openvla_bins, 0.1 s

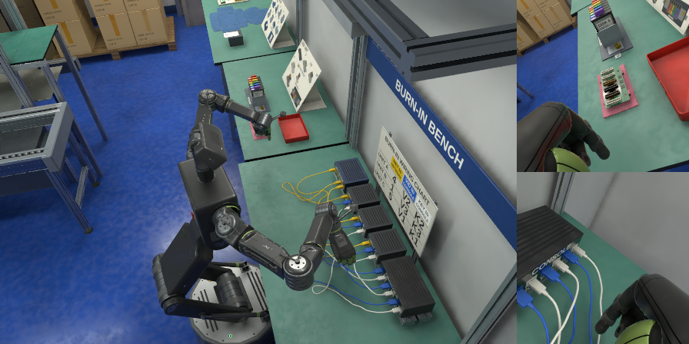R 345 331 1517, 25 65 72, 34 64 -69, 5, tips 16 32 124, 16 61 125, 6 44 75, -10 41 66, -21 39 60. L 49 -187 2069, 23 64 73, 37 64 -68, 9, tips 15 -30 124, 15 -64 125, 6 -43 74, -10 -41 66, -21 -39 60. Base. Camera 1498, -8 -71 -70

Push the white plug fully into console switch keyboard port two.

128 128 128 128 128 128 15 128 128 128 128 128 128 128 128 128 128 128 128 128 128 128 128 128 128 128 128 128 23 128 128 128 128 128 128 128 128 128 128 128 128 128 128 128 128 128 128
